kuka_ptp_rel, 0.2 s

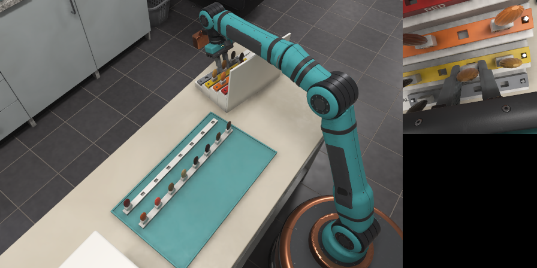R joints 4 27 70 0 103 -1, 843 -54 99, -34 2 -94, 5 100 0, 25. Base. Camera 150 753 1096, 42 -41 -81, -70 -72 0

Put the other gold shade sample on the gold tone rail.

PTP_REL {A1 0.01, A2 -0.04, A3 0.58, A4 0.00, A5 -0.55, A6 -0.01}
GRIP(17.1)
